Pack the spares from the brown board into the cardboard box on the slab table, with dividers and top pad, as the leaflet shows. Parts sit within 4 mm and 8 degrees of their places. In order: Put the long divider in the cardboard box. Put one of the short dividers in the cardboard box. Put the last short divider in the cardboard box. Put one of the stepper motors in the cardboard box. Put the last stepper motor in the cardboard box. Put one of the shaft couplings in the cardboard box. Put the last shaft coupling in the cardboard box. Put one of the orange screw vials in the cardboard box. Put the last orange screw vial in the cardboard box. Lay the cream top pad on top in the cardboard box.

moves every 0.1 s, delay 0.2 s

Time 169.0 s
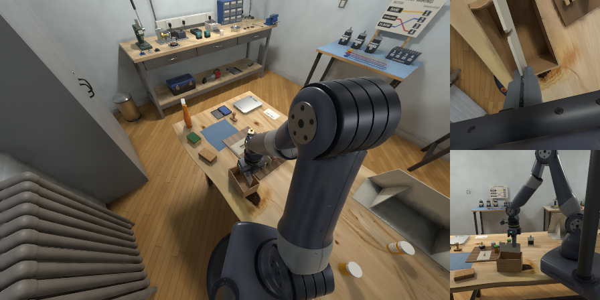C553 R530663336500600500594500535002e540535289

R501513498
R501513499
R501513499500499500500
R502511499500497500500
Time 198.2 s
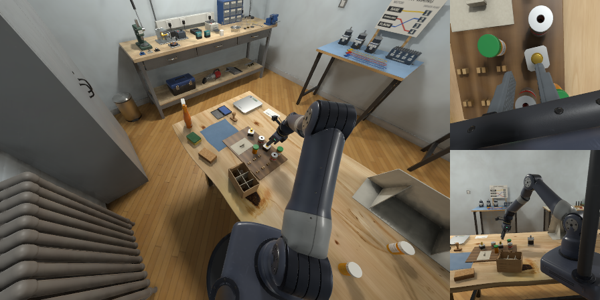C553 R570677399475594523567500574030e567566322

R502502501
hold
hold
hold
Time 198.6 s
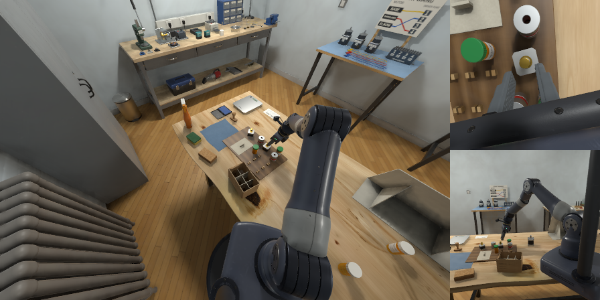C553 R573680402475594523568500573030e570572325

hold
R500498499
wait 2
R500499498
hold
R500499499
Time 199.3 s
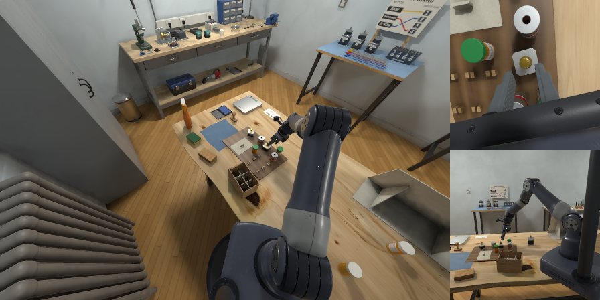C553 R572680402475594523568500573030e570571325

R499504501500501500500
R496512503
R495516504500501500500
R496515504
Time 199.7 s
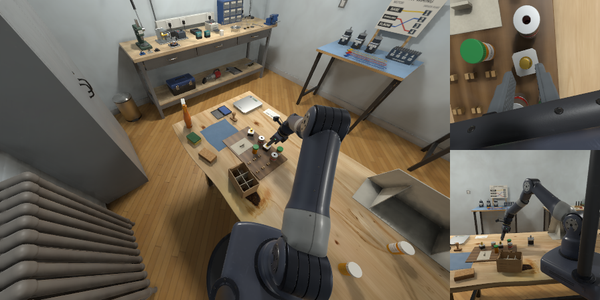C553 R572682402475594523569500573030e570572325

R497511503
R498508502
R498505500
R499502499
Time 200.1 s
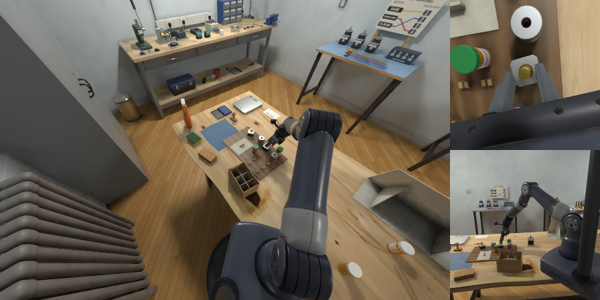C553 R570688404475594523569500572030e569577328

hold
R501499499500500500470
hold
R500499499
